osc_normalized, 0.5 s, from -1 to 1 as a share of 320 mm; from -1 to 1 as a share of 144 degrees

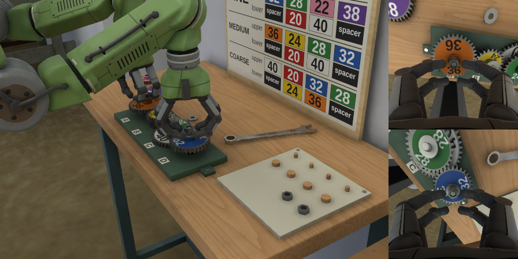R 409 -202 63, 0 0 -100, 90 -43 0, 24, tips 18 -20 131, 18 20 131, -18 16 131, -18 -16 131. L 399 38 61, 0 1 -100, 12 -99 0, 24, tips 19 21 131, 18 -20 131, -18 -15 129, -18 15 129. Base. Camera 92 -864 466, 39 79 -47, 88 -47 -7

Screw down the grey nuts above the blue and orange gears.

[0.053, 0.007, -0.001, 0.002, 0.000, 0.410, 0.67, 0.000, 0.003, 0.000, 0.000, 0.000, 0.000, 0.000, 0.000, 0.000, 0.000, 0.000, 0.000, 0.041, -0.039, 0.001, -0.002, -0.003, 0.443, 0.66, 0.000, -0.004, 0.003, 0.000, 0.005, -0.003, 0.000, -0.004, 0.003, 0.000, 0.004, 0.003, 0.000, 0.000, 0.000]
